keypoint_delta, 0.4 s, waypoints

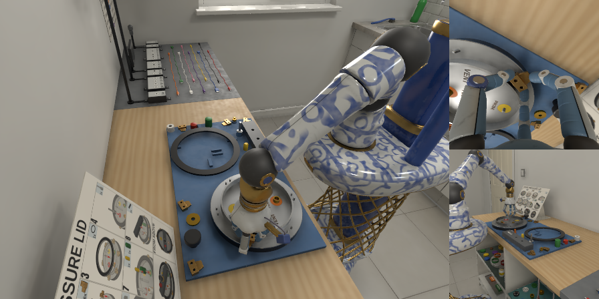R 73 582 339, 0 100 -1, -98 0 -21, 31, tips 0 -27 146, 16 9 144, -22 13 146. Base. Camera 639, 2 64 76, 100 -3 0

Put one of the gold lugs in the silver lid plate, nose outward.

R500501501484501497514501504t500506498i500500500m504492497 B500500500
